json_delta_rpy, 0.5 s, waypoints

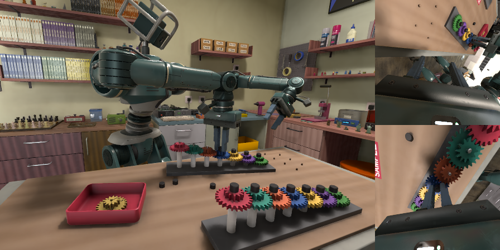R 481 -118 87, 1 1 -100, -100 8 -1, 15. L 582 181 137, -32 -59 -74, -38 -64 67, 60. Base. Camera 698 -660 278, -53 82 -20, 84 55 2

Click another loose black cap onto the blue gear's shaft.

{"right": {"position": {"x": 0.4, "y": 0.5, "z": 4.1}, "rotation": {"roll": 0.1, "pitch": 0.6, "yaw": 0.0}, "grip": 0.00}, "left": {"position": {"x": 2.9, "y": -0.2, "z": -1.6}, "rotation": {"roll": 0.1, "pitch": 0.3, "yaw": -0.1}}}
